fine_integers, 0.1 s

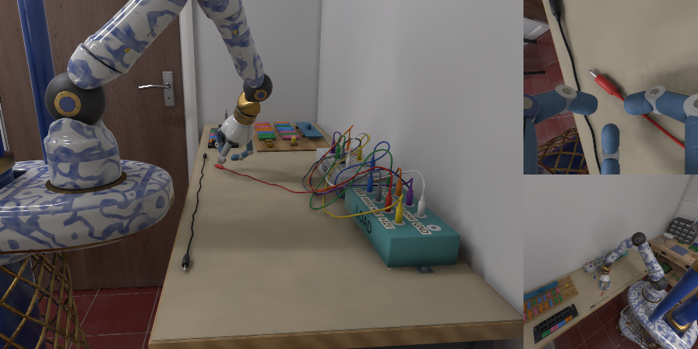R 349 299 889, -35 41 -84, 53 -65 -54, 28, tips 0 -22 133, 19 11 133, -19 11 133. Base. Camera 361 -862 1215, 8 95 -31, 100 -8 0
34904,29853,88929,-24439,-8679,2647,2809,0,-2198,13283,1901,1107,13292,-1932,1086,13308,0,0,0

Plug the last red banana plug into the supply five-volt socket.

34863,29886,88454,-24425,-8610,2581,2836,0,-2191,13282,1887,1108,13298,-1943,1086,13301,-6,0,2
